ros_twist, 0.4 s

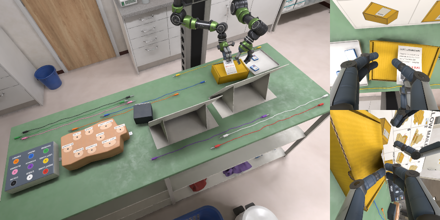R 494 -31 120, 91 -15 -38, 38 -6 92, 0, tips 0 -6 144, 12 6 146, -12 6 146. L 572 32 139, 14 -2 -99, -16 -99 0, 30, tips 0 24 146, 12 -23 147, -12 -23 147. Base. Camera 1401 -783 1078, -57 14 -81, 36 93 -9

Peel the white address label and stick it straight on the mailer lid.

right_twist: {linear: {x: -0.017, y: 0.000, z: -0.036}, angular: {x: 0.05, y: 0.35, z: 0.00}}
right_gripper: {position: 0.000}
right_thumb: {thumb_x: 0.000, thumb_y: 0.000, thumb_z: 0.000}
right_index: {index_x: 0.000, index_y: 0.000, index_z: 0.000}
right_middle: {middle_x: 0.000, middle_y: 0.000, middle_z: 0.000}
left_twist: {linear: {x: -0.019, y: -0.124, z: -0.074}, angular: {x: 0.04, y: 0.25, z: 0.00}}
left_gripper: {position: 0.030}
left_thumb: {thumb_x: 0.000, thumb_y: 0.000, thumb_z: 0.000}
left_index: {index_x: 0.000, index_y: 0.000, index_z: 0.000}
left_middle: {middle_x: 0.000, middle_y: 0.000, middle_z: 0.000}
cmd_vel: {linear: {x: 0.000, y: 0.000}, angular: {z: 0.000}}
